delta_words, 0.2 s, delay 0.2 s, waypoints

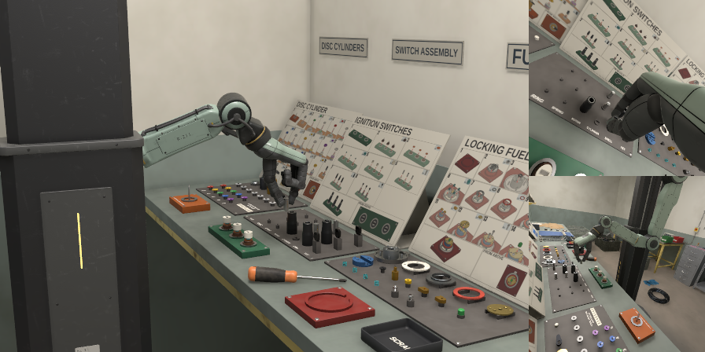R 49 413 1593, 6 100 2, 91 -7 40, 0, tips 20 42 148, 22 69 150, 8 53 78, -13 50 70. Base. Camera 1347, 0 22 98, 100 1 0

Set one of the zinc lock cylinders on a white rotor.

R left 74 up 11 near 44 tipaway 0 open 1t501509497i502491497m500501498r500501498 B500500500
